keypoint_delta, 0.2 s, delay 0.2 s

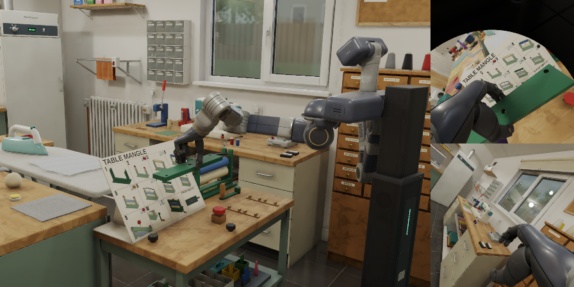R 612 364 2182, -20 81 55, -27 -59 76, 56, tips 15 11 125, 23 82 126, 7 82 125, -10 40 66, -22 39 60. L -73 385 1378, -1 100 0, 78 0 -62, 51, tips 15 -15 125, 23 -80 125, 7 -81 126, -10 -42 56, -22 -42 51. Base. Camera 644, 1 22 98, 100 -3 0

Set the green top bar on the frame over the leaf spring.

R500500501500500499501500499t500500500i500500500r500500500l501500500 L509428569490500510513500491t501479496i500509499m499511497r500500499l501500500 B500500500
